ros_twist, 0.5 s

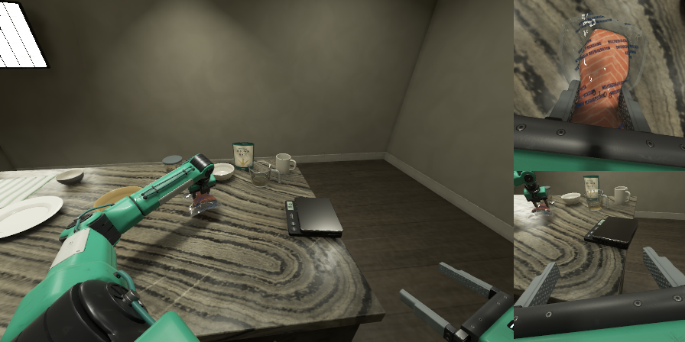R 520 -52 205, 46 86 -23, 89 -45 11, 110. L 539 726 56, 14 41 -90, 95 -31 0, 51. Camera 125 60 589, 68 55 -48, 63 -78 0

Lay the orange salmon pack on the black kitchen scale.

right_twist: {linear: {x: 0.000, y: 0.000, z: 0.000}, angular: {x: 0.00, y: 0.00, z: 0.00}}
right_gripper: {position: 0.110}
left_twist: {linear: {x: 0.018, y: -0.035, z: 0.065}, angular: {x: 0.00, y: 0.00, z: 0.00}}
left_gripper: {position: 0.048}
